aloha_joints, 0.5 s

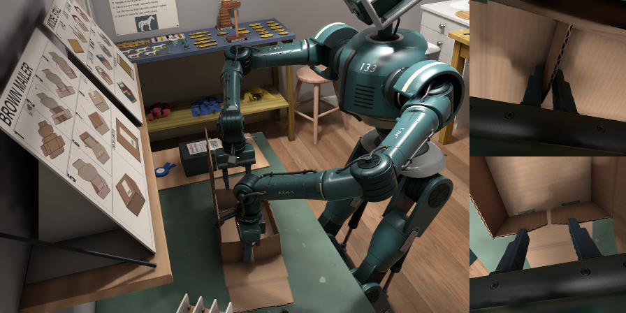R joints 91 21 -105 88 91 -76 -10, 475 -61 85, 0 0 -100, 98 -21 0, 55. L joints 79 31 -98 76 80 -70 36, 551 170 22, 11 -1 -99, -22 -97 -1, 14. Torso joints 372. Base. Camera 850 1036 884, -28 -81 -52, -93 37 -9
[1.377, 0.538, -1.718, 1.334, 1.392, -1.215, 0.621, 0.13, 1.582, 0.365, -1.825, 1.544, 1.589, -1.319, -0.182, 0.50, 0.372, 0.000, 0.000, 0.000]

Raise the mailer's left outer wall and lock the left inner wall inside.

[1.509, 0.611, -1.660, 1.340, 1.512, -1.388, 0.505, 0.02, 1.556, 0.354, -1.843, 1.519, 1.572, -1.300, -0.189, 0.51, 0.371, 0.000, 0.000, 0.000]
